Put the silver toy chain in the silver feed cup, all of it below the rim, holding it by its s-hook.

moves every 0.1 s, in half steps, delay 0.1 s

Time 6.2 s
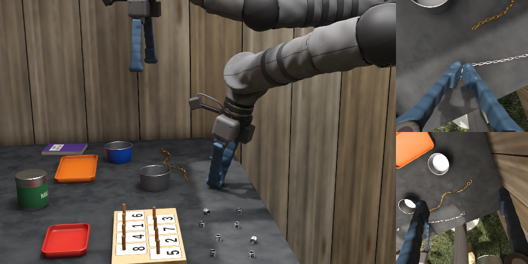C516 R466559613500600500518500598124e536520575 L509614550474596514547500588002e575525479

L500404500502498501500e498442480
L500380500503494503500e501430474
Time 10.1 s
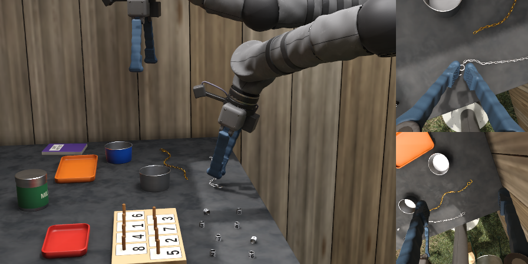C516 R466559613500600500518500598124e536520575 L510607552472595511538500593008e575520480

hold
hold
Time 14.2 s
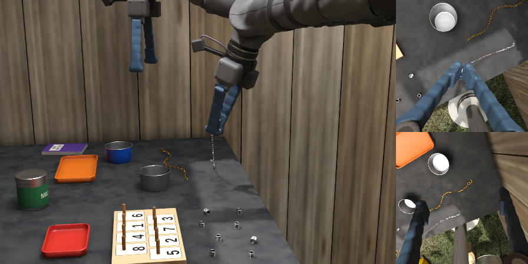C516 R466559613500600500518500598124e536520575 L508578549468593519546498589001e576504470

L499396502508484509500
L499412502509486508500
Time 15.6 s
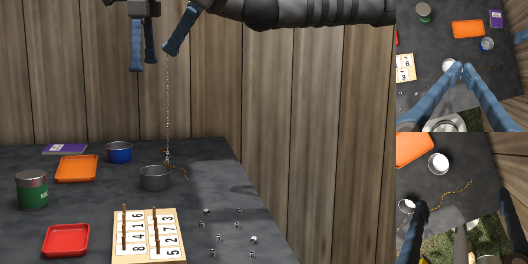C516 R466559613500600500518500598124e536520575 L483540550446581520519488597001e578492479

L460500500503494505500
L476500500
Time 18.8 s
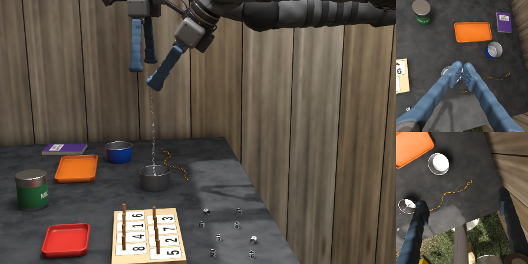C516 R466559613500600500518500598124e536520575 L476564550443580520519489598001e575506481

L489624504493510505500
L489624504493510505500
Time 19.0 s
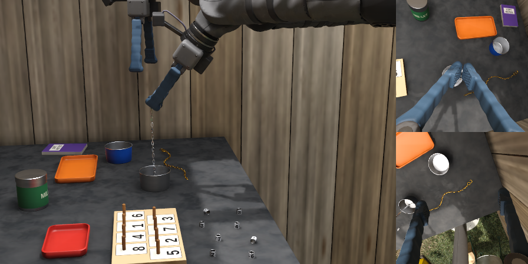C516 R466559613500600500518500598124e536520575 L475577551443579520523491597001e575513482

L490624502493510505500
L492618503493510505500
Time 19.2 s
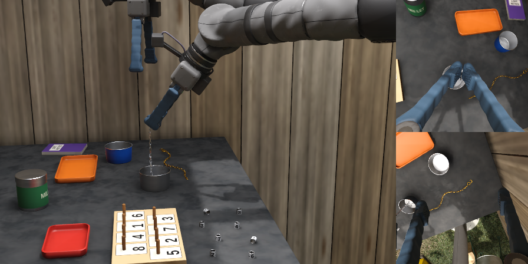C516 R466559613500600500518500598124e536520575 L474585551442579521525493597001e575520484

L493610502495508503500
L494596500
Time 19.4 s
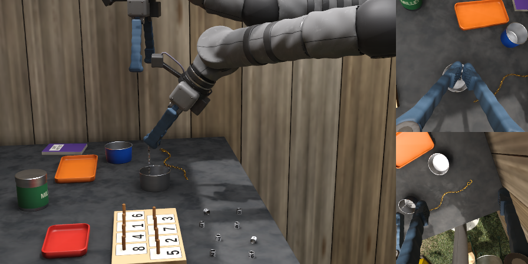C516 R466559613500600500518500598124e536520575 L474595551442579521528495596001e575526486

L497582500499502502500
L498564499
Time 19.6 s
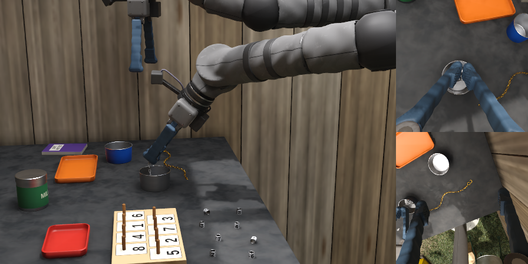C516 R466559613500600500518500598124e536520575 L473602551442579521529496596001e576531489

L500544500
L500526500
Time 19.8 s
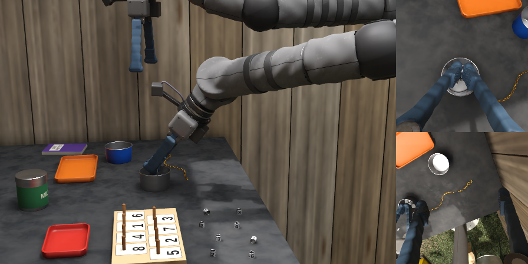C516 R466559613500600500518500598124e536520575 L473607551442579521529496596001e577534490

L500512500
hold
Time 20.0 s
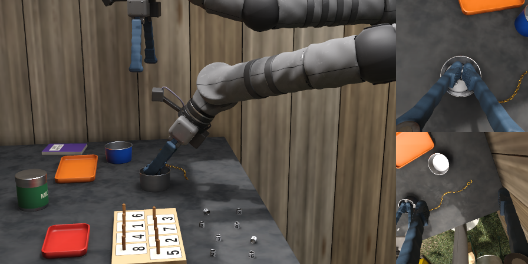C516 R466559613500600500518500598124e536520575 L473608551442579521529496596001e577535491

hold
hold
hold
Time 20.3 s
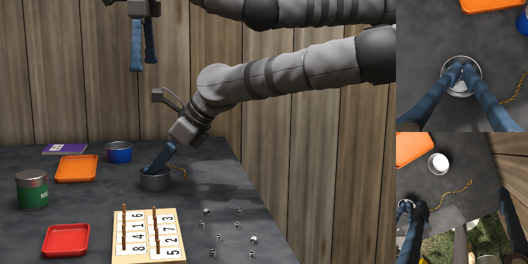C516 R466559613500600500518500598124e536520575 L473608551442579521529496596001e577535491

hold
hold
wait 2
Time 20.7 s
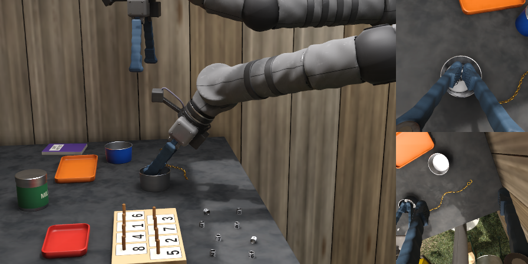C516 R466559613500600500518500598124e536520575 L473608551442579521529496596001e577535491

hold
hold
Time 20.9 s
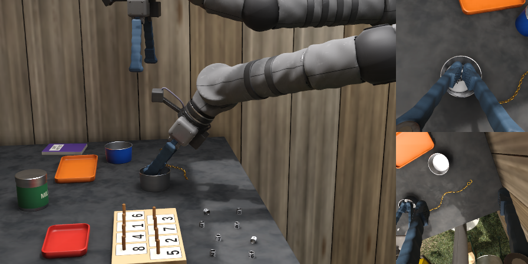C516 R466559613500600500518500598124e536520575 L473608551442579521529496596001e577535491

hold
hold
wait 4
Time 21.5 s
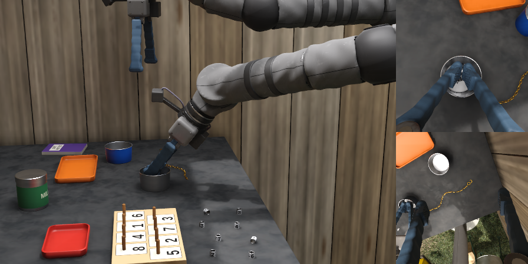C516 R466559613500600500518500598124e536520575 L473608551442579521529496596001e577535491

hold
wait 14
L500500500500500500510
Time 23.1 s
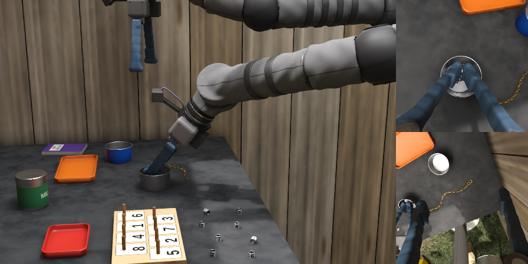C516 R466559613500600500518500598124e536520575 L473608551442579521529496596001e577535491

L500500500500500500508
hold
hold
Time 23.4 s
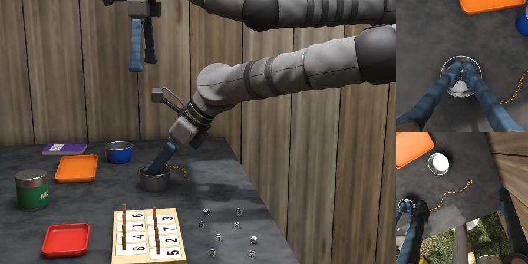C516 R466559613500600500518500598124e536520575 L473608551442579521529496596013e577535491

hold
hold
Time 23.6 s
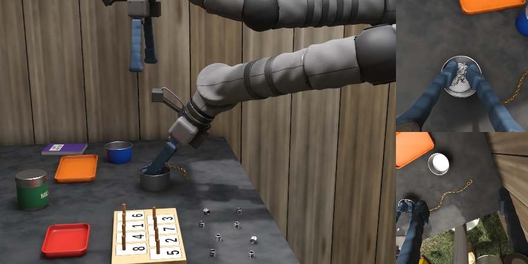C516 R466559613500600500518500598124e536520575 L473608551442579521529496596014e577535491

L503488500
L507464498
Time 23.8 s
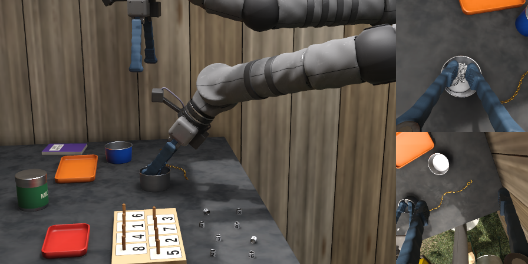C516 R466559613500600500518500598124e536520575 L473608551442579521529496596014e577534491

L512430495
L519400493
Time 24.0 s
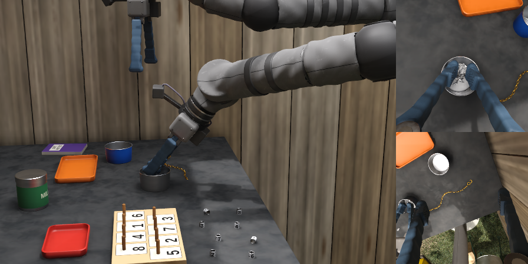C516 R466559613500600500518500598124e536520575 L474603551442578521529496596014e576531488

L523378491e490416441
L525370492e496414446
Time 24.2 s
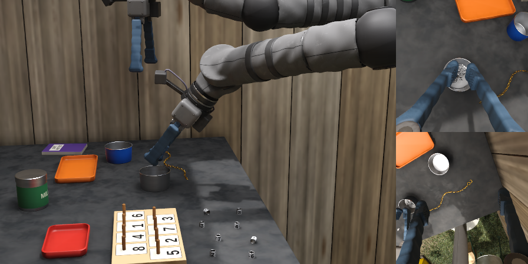C516 R466559613500600500518500598124e536520575 L476593550441578521529496596014e575523482

L525378492
L521398494
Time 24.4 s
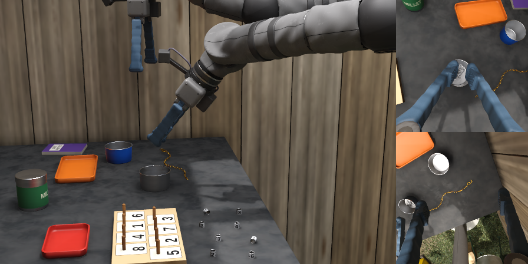C516 R466559613500600500518500598124e536520575 L478582549441578521529496596014e575516478

L514428496
L508462499
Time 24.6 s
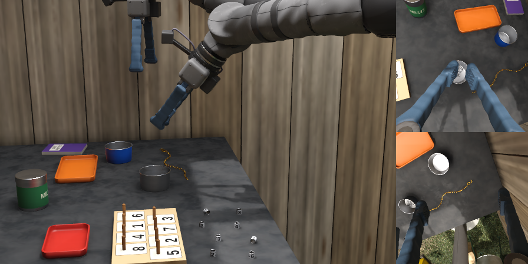C516 R466559613500600500518500598124e536520575 L480575549441578521529496596014e575511476

L503486500
hold
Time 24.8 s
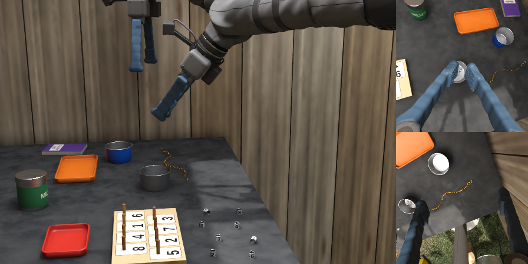C516 R466559613500600500518500598124e536520575 L480573549442579521529496596014e575510475

hold
hold
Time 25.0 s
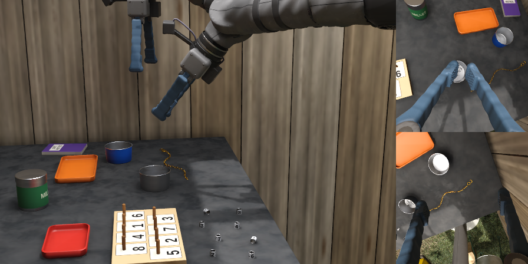C516 R466559613500600500518500598124e536520575 L480573549442579521529496596014e575510476

hold
hold
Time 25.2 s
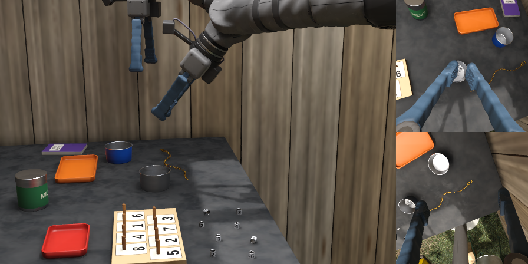C516 R466559613500600500518500598124e536520575 L480573549442579521529496596014e575510476

hold
hold
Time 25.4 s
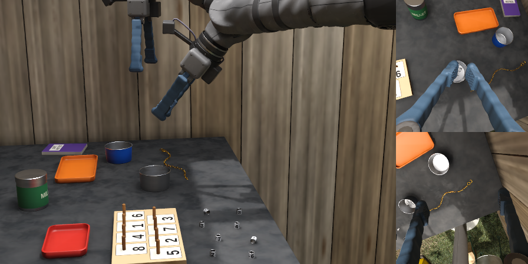C516 R466559613500600500518500598124e536520575 L480573549442579521529496596014e575510476

hold
hold
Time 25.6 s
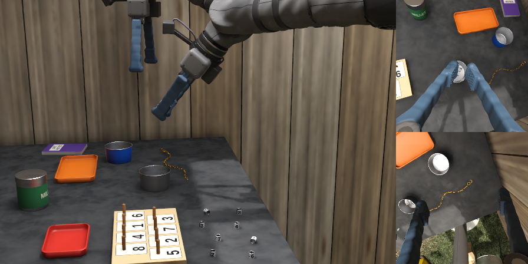C516 R466559613500600500518500598124e536520575 L480573549442579521529496596014e575510476

done
